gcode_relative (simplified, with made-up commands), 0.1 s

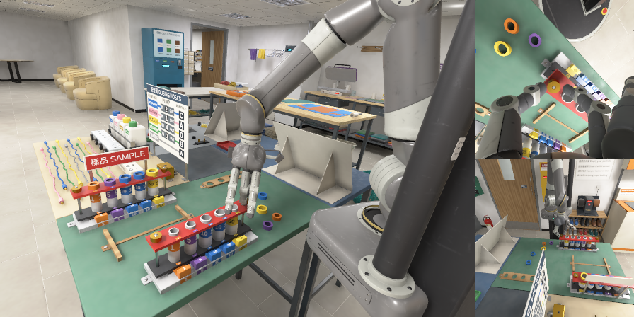R 353 259 949, -4 2 -100, -87 50 4, 30, tips 0 -28 176, 30 124 157, 0 26 178, -30 124 157. Base. Camera -275 549 1347, 86 -35 -37, -35 -94 8

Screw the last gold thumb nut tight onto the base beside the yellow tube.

G91 G1 X0.0 Y0.0 Z-2.5 A0.1 B0.0 C10.5 S20.9
